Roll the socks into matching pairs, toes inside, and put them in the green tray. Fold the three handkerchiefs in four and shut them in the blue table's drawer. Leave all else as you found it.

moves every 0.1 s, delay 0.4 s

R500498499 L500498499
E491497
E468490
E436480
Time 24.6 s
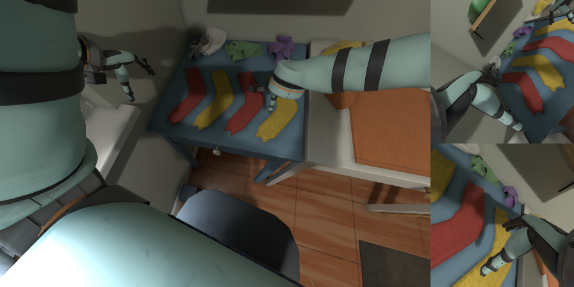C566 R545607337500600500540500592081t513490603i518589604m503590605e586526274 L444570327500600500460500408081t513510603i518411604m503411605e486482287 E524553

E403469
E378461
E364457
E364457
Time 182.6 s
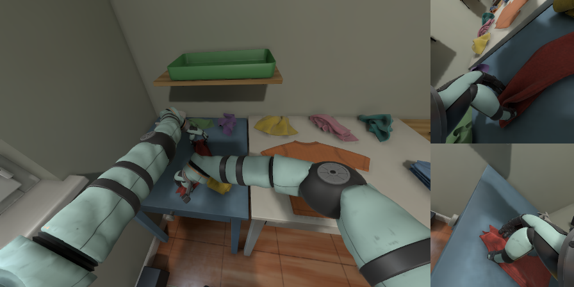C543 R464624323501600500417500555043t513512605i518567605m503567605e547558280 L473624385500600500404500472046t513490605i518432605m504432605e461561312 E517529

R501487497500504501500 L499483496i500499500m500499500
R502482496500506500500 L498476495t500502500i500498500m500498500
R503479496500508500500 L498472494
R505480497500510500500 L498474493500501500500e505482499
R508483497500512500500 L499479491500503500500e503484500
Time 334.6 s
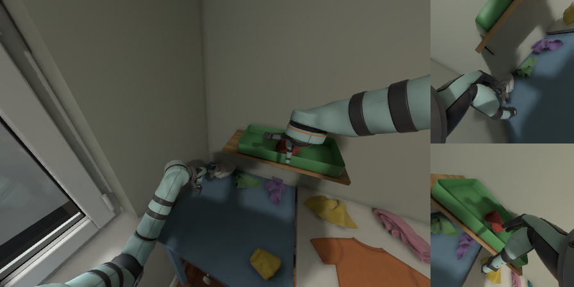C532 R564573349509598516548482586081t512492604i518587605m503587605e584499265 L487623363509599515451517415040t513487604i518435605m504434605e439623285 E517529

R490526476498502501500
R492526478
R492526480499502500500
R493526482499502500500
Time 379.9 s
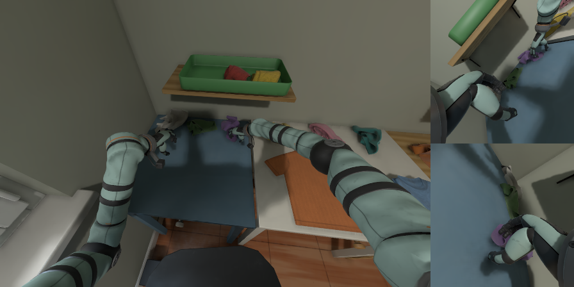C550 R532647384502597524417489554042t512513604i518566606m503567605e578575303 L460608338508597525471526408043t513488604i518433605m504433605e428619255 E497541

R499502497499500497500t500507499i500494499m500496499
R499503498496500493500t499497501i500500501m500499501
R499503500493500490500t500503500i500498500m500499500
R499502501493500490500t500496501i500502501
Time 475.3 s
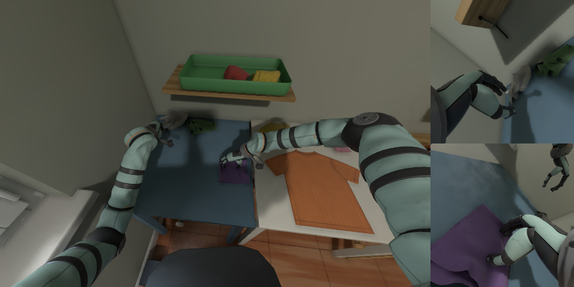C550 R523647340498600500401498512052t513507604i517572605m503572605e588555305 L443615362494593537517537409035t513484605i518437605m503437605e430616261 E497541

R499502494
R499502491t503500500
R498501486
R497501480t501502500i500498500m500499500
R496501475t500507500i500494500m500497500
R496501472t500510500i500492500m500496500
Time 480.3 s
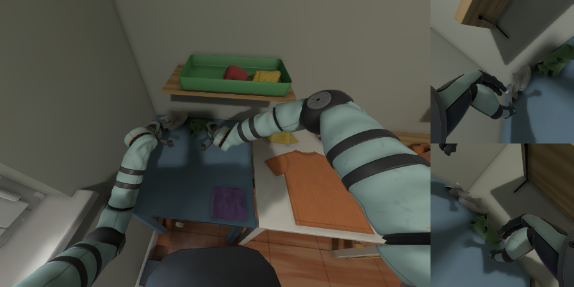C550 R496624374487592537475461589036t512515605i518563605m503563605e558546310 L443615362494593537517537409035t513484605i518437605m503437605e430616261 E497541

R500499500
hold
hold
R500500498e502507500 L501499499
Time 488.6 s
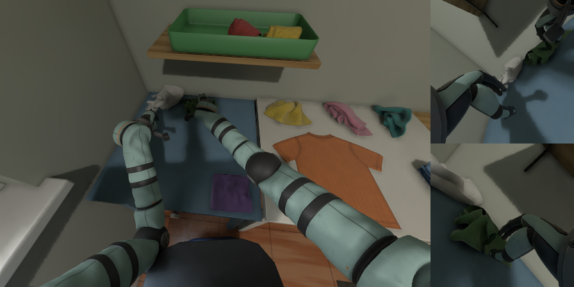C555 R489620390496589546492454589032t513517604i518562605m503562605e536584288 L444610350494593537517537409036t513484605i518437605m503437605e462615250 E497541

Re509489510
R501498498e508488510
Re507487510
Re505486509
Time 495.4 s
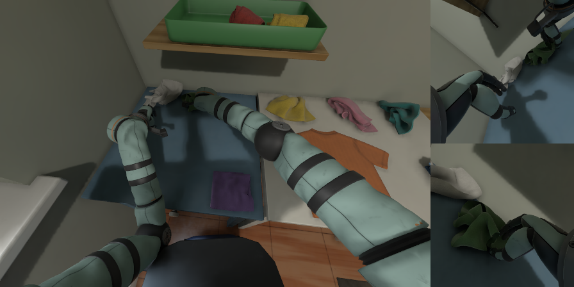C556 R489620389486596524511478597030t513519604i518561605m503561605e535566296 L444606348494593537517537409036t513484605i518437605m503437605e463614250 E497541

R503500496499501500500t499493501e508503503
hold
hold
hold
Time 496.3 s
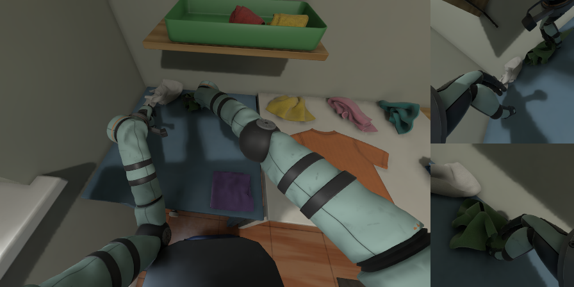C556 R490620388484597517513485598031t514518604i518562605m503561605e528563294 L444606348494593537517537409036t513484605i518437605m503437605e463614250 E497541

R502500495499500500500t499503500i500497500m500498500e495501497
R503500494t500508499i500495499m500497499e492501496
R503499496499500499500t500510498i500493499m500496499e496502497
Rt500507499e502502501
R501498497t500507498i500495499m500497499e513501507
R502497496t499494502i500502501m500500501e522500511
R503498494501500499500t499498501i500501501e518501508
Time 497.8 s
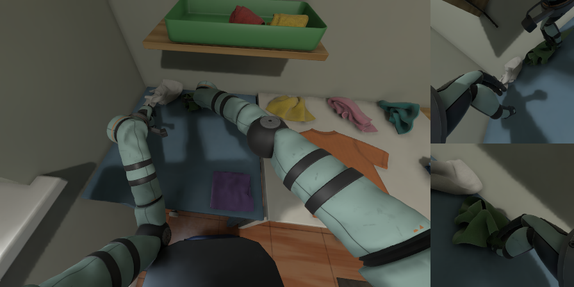C556 R490620386486598516513486598014t513528603i518553605m503556605e534562296 L444606347494593537517537409036t513484605i518437605m503437605e463614250 E497541

R501498496t499500501m500499500
R502498496t499490503i500506502m500502501
Rt499490503
hold
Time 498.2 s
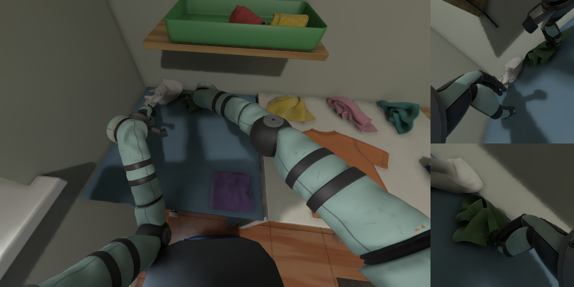C556 R489621386488598516513486598001t514536601i518547603m503552604e534562296 L444606347494593537517537409036t513484605i518437605m503437605e463614250 E497541

Rt499495501
Rt499496501
Rt499496501
Rt499496501
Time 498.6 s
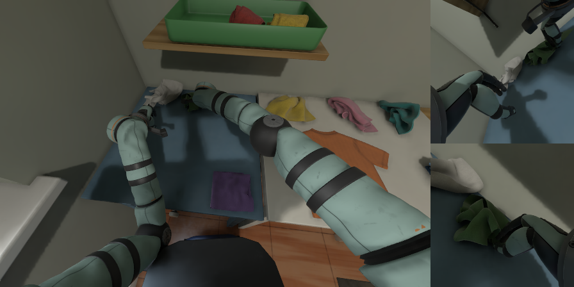C556 R490621386488598516513486598011t513529603i518552605m503553605e534562296 L444606347494593537517537409036t513484605i518437605m503437605e463614250 E497541

R501499497501500499500t499496501
R501499497503500498500t499496501
R501499496504500497500t499495501
R501500496505500496500
R501500496505500495500
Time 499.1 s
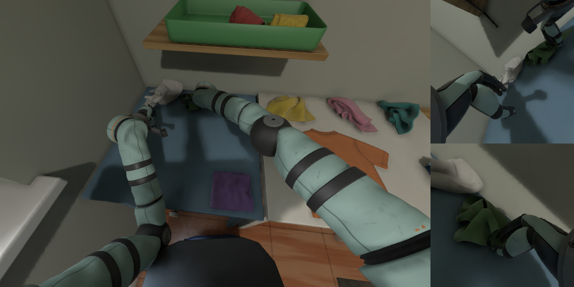C556 R490620386488598516513485598014t513527604i518553605m503553605e534562296 L444606347494593537517537409036t513484605i518437605m503437605e463614250 E497541

R502500496503499496500t499495502
R502501495501499497500
R503501492500499498500t499494502
R503501489500498498500
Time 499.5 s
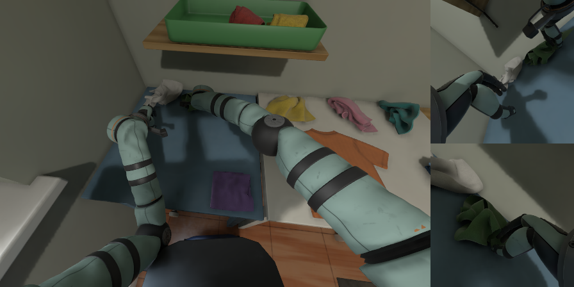C556 R489620386494597523512478597014t513527604i518553605m503553605e535563297 L444606348494593537517537409036t513484605i518437605m503437605e463614251 E497541

R504502487500497499500t498491501
R504502486500497499500
R504502486499498499500t498490501
R503502487499498499500t498489502
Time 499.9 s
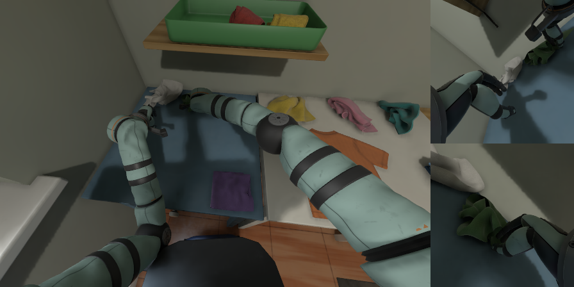C556 R490620383497597524509477597012t514529604i518553605m503553605e540562299 L444606348494593537517537409036t513484605i518437605m503437605e463614251 E497541

R502502490t498489502
R502502493t498489502
hold
Rt498489501
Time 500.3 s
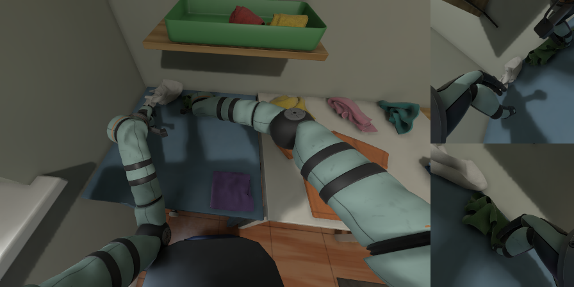C556 R491620378497597523505477597013t513528604i518553605m503553605e548561301 L444606348494593537517537409036t513484605i518437605m503437605e463614251 E497541

hold
Rt498488501
R501503498t498488502i500501500m500501500
R502503497t498488502
R502503495501501499500t498486502i500503500m500502500
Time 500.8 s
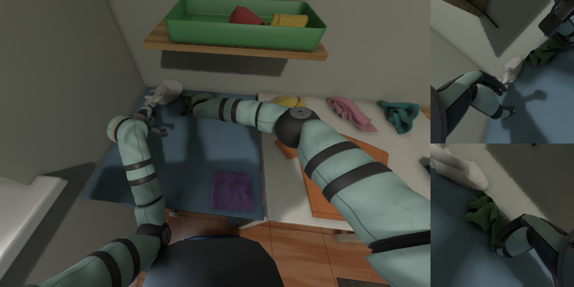C556 R491620377497597523505477597015t513526604i518553605m503553605e550561301 L444606348494593537517537409036t513484605i518437605m503437605e463614251 E497541

R503503493m500502500
R503503492501501500500t498483501i500504500m500504500
R504503491501502500500t498483501
R504503491500503499500t499481500i500504500m500504500
R503504493500502499500t499482500m500503500
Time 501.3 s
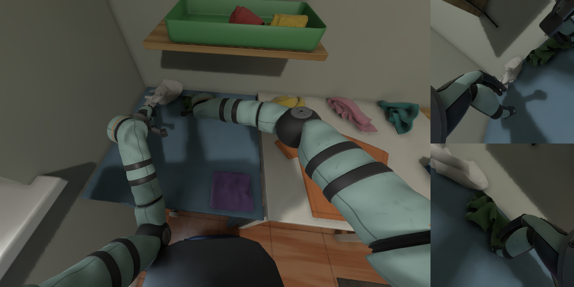C556 R492620376498597524506476597017t512525604i518555605m503555605e551561302 L444606348494593537517537409036t513484605i518437605m503437605e463614251 E497541

R503504495500502499500t499481499i500504500m500504500
R503504496499502499500t499481500i500503500
R502505497497502499500t498480499i500504500m500504500
R502505498495501499500i500503500m500503500
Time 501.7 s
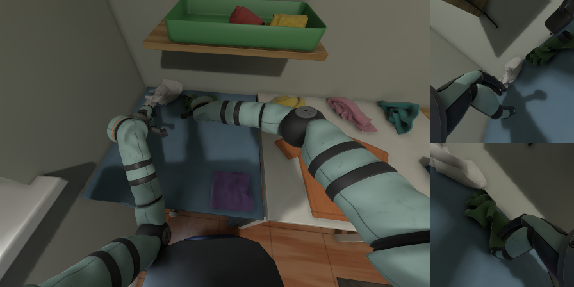C556 R493620373499597525508476597027t513519604i518559605m503559605e553561302 L444606348494593537517537409036t513484605i518437605m503437605e463614251 E497541

R501505499494501500500t497482500
R501505499494500500500t498485500
R501506499494500500500t498489500i500501500m500501500
R501506500493500500500
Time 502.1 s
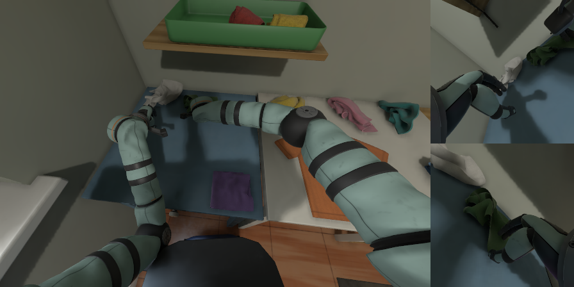C556 R494620372501597522511478597035t514515604i518562605m503562605e553561302 L444606348494593537517537409036t513484605i518437605m503437605e463614251 E497541

R501506500494500500500t500489499i500499500
R501505499496500500500t501502501i500496500m500498500
R501505498498500501500t502510500i500493499m500496499
Rt502515500i500492498m500495499
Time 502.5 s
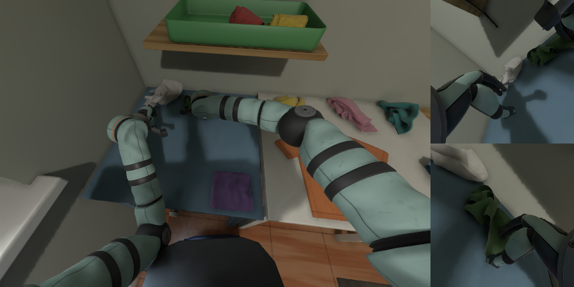C556 R494620372501599511512489599046t512506604i518564605m503564605e550560302 L444606348494593537517537409036t513484605i518437605m503437605e463614251 E497541

Rt502514500
Rt502514499i499495499m500496500
Rt501504500i500508501m500504501
Rt501503500i500509502m500505501
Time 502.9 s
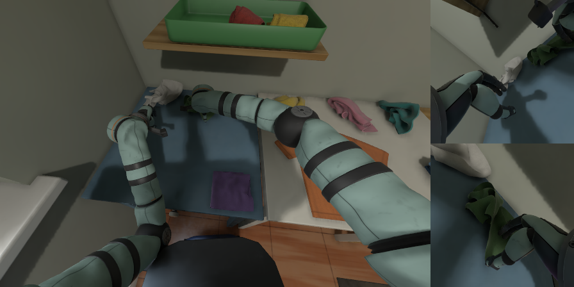C556 R494621372500600504511496599044t511505604i518560605m503562605e549560302 L444606348494593537517537409036t513484605i518437605m503437605e463614251 E497541

hold
hold
R501504500500500499500t501502501
R501504500499500500500i500499500
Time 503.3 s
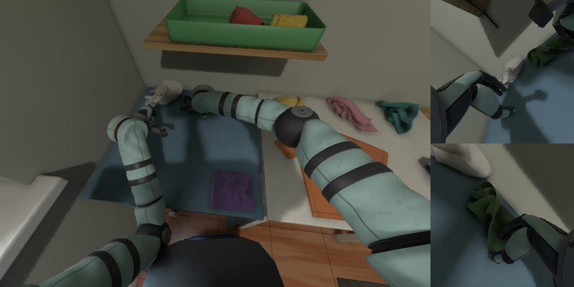C556 R494621372500600504511496599034t512514604i517558604m503561605e549560302 L444606348494593537517537409036t513484605i518437605m503437605e463614251 E497541

R501504499499500500500m500499500
R501504499499500500500t501503500m500498500
R501504499t501505500i500497500
R501504498t501509499i500494499m500497500
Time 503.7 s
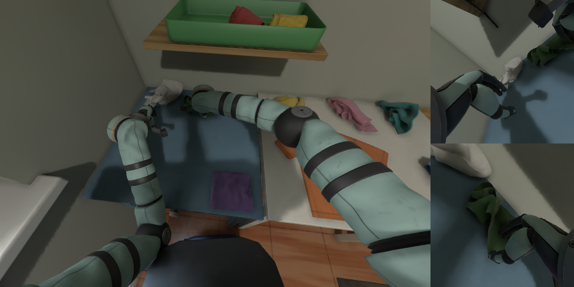C556 R494621372500600503511497599038t512513604i518564606m503564605e548560302 L444606348494593537517537409036t513484605i518437605m503437605e463614251 E497541

Rt501514497i500491498m500496499
R501504498t501514497i500492498m500496499
R501504498t501512498i500494499m500496499
R501503497
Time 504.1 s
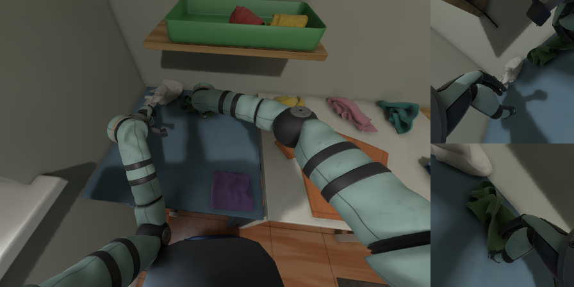C556 R494621372499600501511499599036t512514605i518563606m503563605e548560302 L444606348494593537517537409036t513484605i518437605m503437605e463614251 E497541

R500502496i500497500m500497500
R500502496t500503500i500497500m500497501
Rt500503500i500497500
R501502496i500497499m500497500
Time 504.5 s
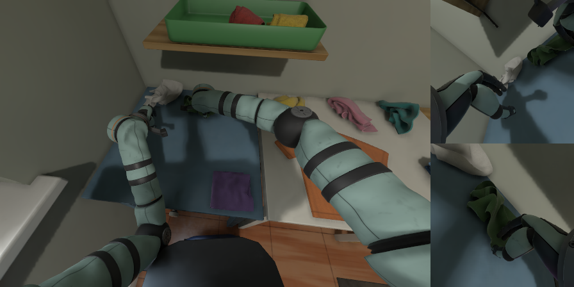C556 R494621371500600502511498599015t513528602i518553604m503558604e549560301 L444606348494593537517537409036t513484605i518437605m503437605e463614251 E497541

Rt500503499i500497499m500497500
R501502497t500503499i500497499m500497500
R500502496i500498500
R500501496e498499500
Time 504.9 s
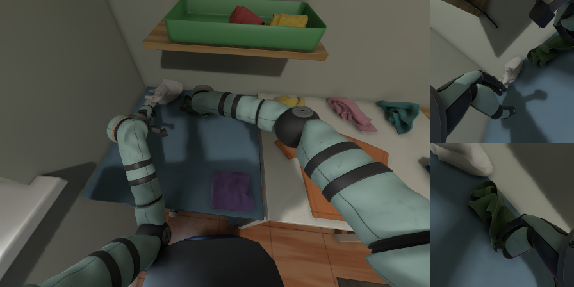C556 R494621370500600502511498599008t513532602i518550604m503555604e550560301 L444606348494593537517537409036t513484605i518437605m503437605e463614251 E497541

R500501496i500499500m500499501e498498500
R500501496500500500500t500501500i500498500m500499501e499501500
R500501496501500500500m500499501
Rt500502500m500499501
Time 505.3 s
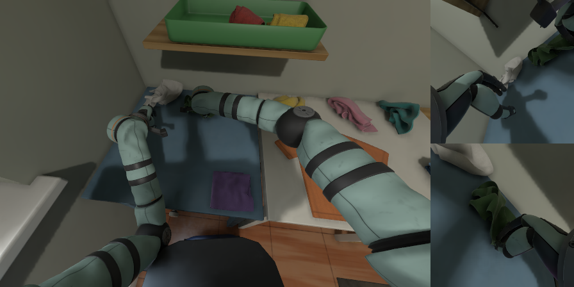C556 R494621369500600502511498599002t514535601i518547603m503552603e550560302 L444606348494593537517537409036t513484605i518437605m503437605e463614251 E497541

R501501496501500500500i500498500
R501501496t500503500m500498501
R501501497
R500501497501500500500i499498499m500498500
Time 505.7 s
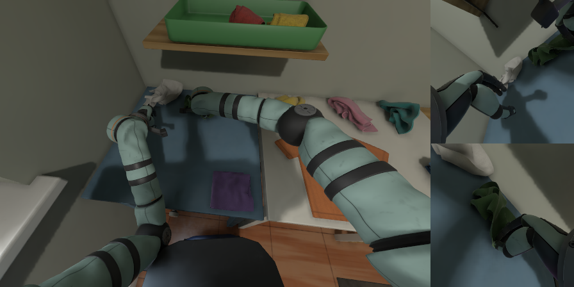C556 R494621369500600503511497599000t514535601i518546603m503551603e551559302 L444606347494593537517537409036t513484605i518437605m503437605e463614251 E497541

R500501497t500503499i499497499m500498500
R501501497
hold
R501501498500500500500
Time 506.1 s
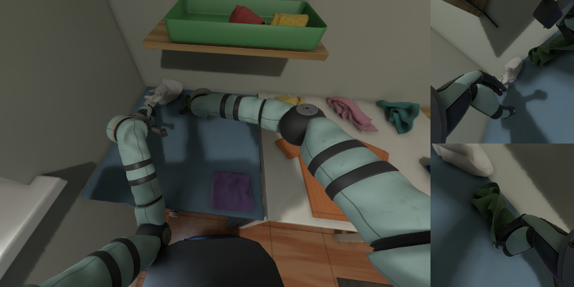C556 R494621368500600505511495599000t514537602i518545603m503549604e552559302 L444606347494593537517537409036t513484605i518437605m503437605e463614251 E497541

Rt500503499
Ri500497499m500499500
R500501498
hold
hold
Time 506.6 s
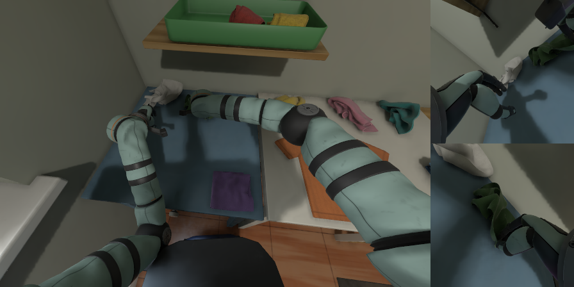C556 R494621367500600506511494599000t513538601i517544603m503547603e552559302 L444606347494593537517537409036t513484605i518437605m503437605e463614251 E497541

Rt501503499
hold
R500499498501500500500
R501496497
R501492497502500500500
R501486496504500500500
R502483496504500499500i500496499
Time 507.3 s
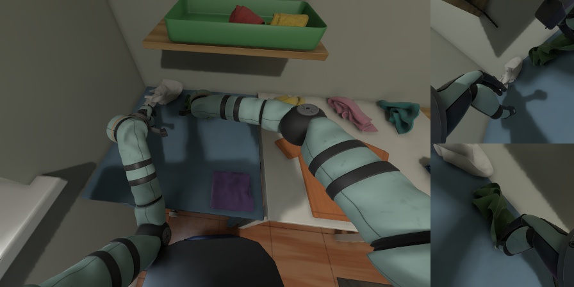C556 R494621367500600506511494599000t513537602i517545603m503547604e552559302 L444606347494593537517537409036t513484605i518437605m503437605e463614251 E497541

R501482495503500499500
R501481493503500500500
R502479489504500500500m500499500
R503476485504499499500t501504499e511486502
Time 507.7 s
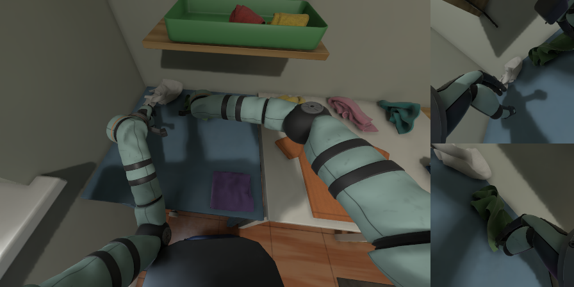C557 R494617366501599510511490599000t513537602i517545603m503547604e555557302 L444606347494593537517537409036t513484605i518437605m503437605e463614250 E497541

R504473482503498499500
R504472480502498499500
R504472479503498499500i500495499m500499500
R504473479503498500500
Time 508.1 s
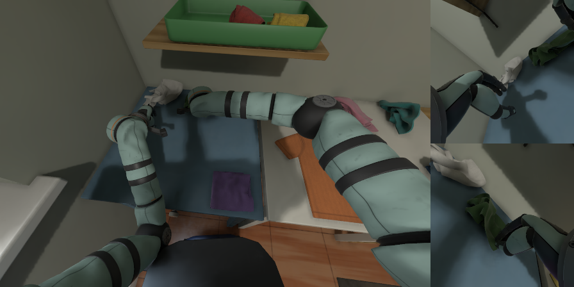C557 R494609363501599516511484598000t513537602i517544604m503546604e560552303 L444606347494593537517537409036t513484605i518437605m503437605e463614250 E497541

R504476480502498500500
R503481484501498499500t501505499i499495498m500498500
R502486489
R501491493500499500500t502506498i499495498
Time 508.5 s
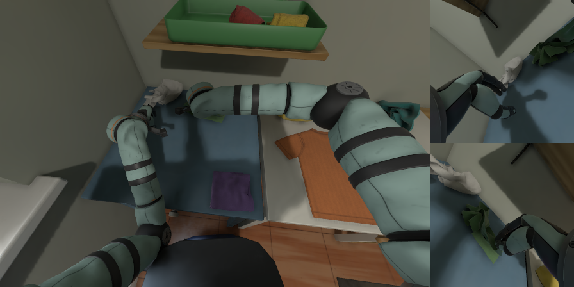C556 R496597355501598521507479597000t512538602i518544604m503546604e567545304 L444606347494593537517537409036t513484605i518437605m503437605e463614250 E497541

Ri500494498m501497499
hold
Rt502506498
hold
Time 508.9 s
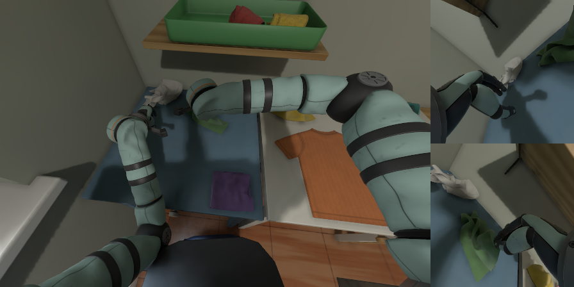C556 R497590349501597523505477597000t512537603i517544605m503546605e569542304 L444606347494593537517537409036t513484605i518437605m503437605e463614250 E497541

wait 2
R499499499
Rt501507498
hold
R500499499i499493497
Rt502507497m500498499
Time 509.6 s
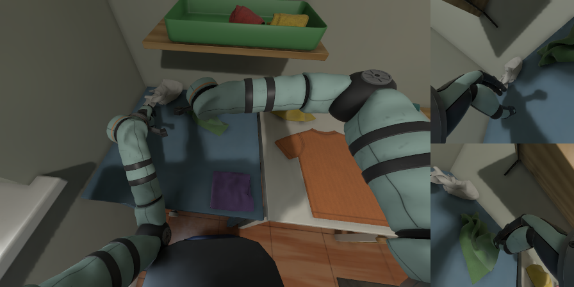C556 R497590349501597523504477597000t513538603i518544605m504545605e569542304 L444606347494593537517537409036t513484605i518437605m503437605e463614250 E497541

hold
hold
hold
hold
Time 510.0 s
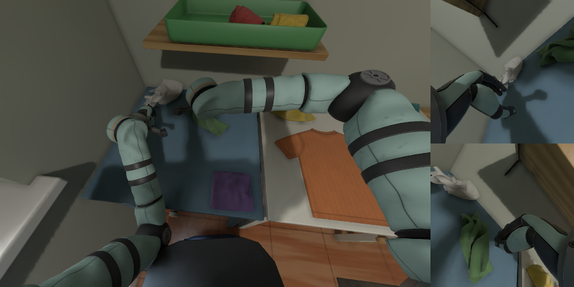C556 R497590349501597523504477597000t512538603i518544605m504544604e569542304 L444606347494593537517537409036t513484605i518437605m503437605e463614250 E497541

hold
Rt501499501i499498500m499500501
R500500498t501498501i500499500
R501503497501499500500t500496501i500501500m500501501
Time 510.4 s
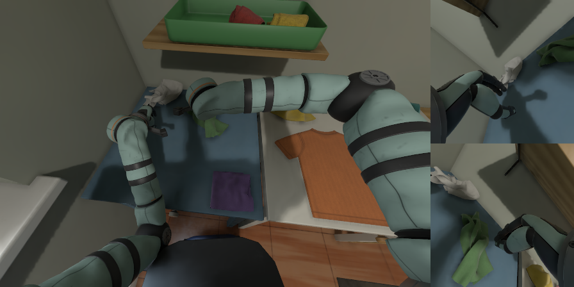C557 R497590349501597523504477597000t512538603i518544605m504544604e569542304 L444606347494593537517537409036t513484605i518437605m503437605e463614250 E497541

R501507495502498500500t500493500i500505500m500505500e501503500
R501511493503498500500t500493500i500506500
R501515492504498500500t501494501m500505500
R501518490505497500500t501494501i500505500m500506500
R501518490505497500500t501494501i500505500m500506500
R502518490505498500500t500494500i500506500m500506500
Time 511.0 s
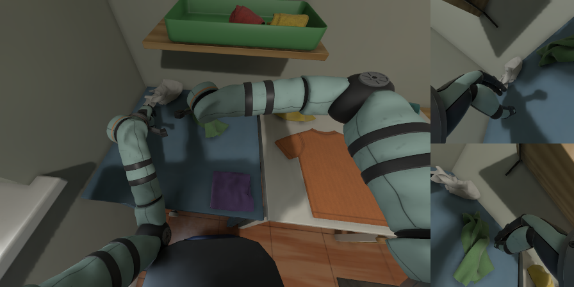C557 R497593348500597525503475597001t512533604i518546605m504547605e570543303 L444606347494593537517537409036t513484605i518437605m503437605e463614250 E497541

R501518489506499500500i500504500
R501519488506500500500t500495500i500505500m500504500
R500519488506500500500t500496500m500504500e495516499
R499519487506500500500t500495500i500505500m500504500e494516498
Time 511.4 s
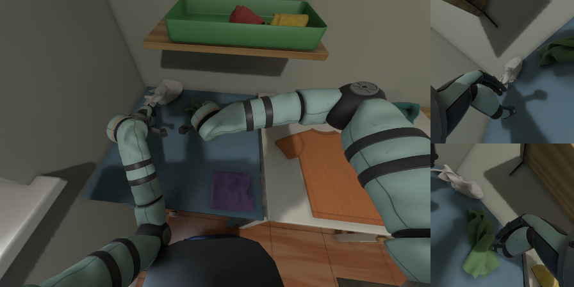C557 R498600345500595531499469595013t513527605i518552605m503552605e571548303 L444606347494593537517537409036t513484605i518437605m503437605e463614250 E497541

R500517488505500500500t500496500i500504500m500504500
R500511491504500500500
R500507494503500500500t500498500
hold
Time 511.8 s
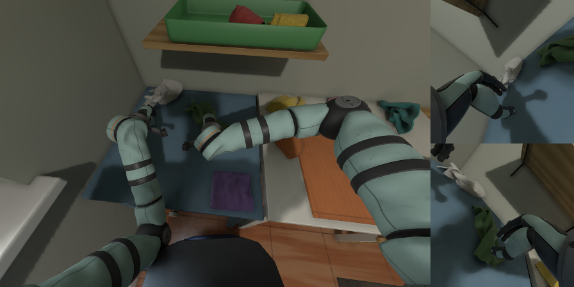C557 R498610340499591540498459591025t513521604i518558605m503558605e569557302 L444606347494593537517537409036t513484605i518437605m503437605e463614250 E497541

hold
hold
R503499499501496500500
R506499499501492500500
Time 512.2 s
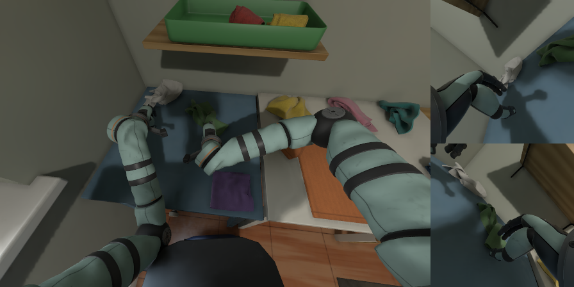C556 R498615337499589545498455589032t512518604i518561605m503561605e569562302 L444606348494593537517537409036t513484605i518437605m503437605e463614250 E497541

R510500498501488500500
R511501498502485501500e521483500
R509501499502484501500
R506501500502484500500
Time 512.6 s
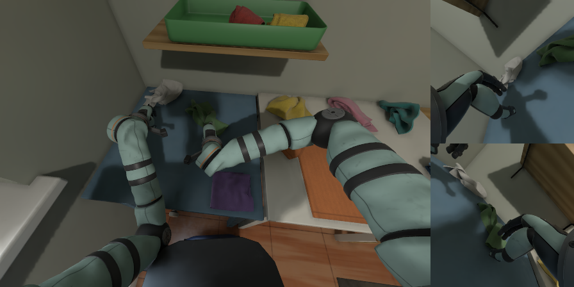C556 R498615337497589546495454589032t512517604i518561605m503562605e572560302 L444606348494593537517537409036t513484605i518437605m503437605e463614250 E497541

R505501501502484501500
R504502501502484501500e513488497
R503502501501487501500
R502500501501491501500
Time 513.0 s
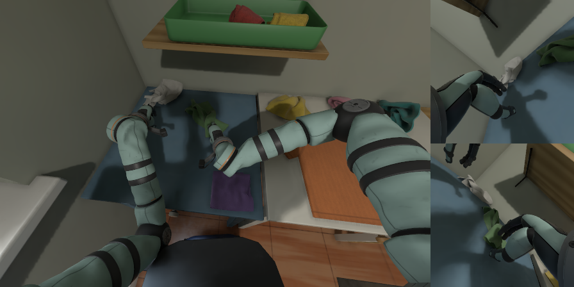C557 R502616336488588547478452585032t512517604i518561605m503562605e578555301 L444606347494593537517537409036t513484605i518437605m503437605e463614250 E497541

R501499500501495500500
hold
hold
hold
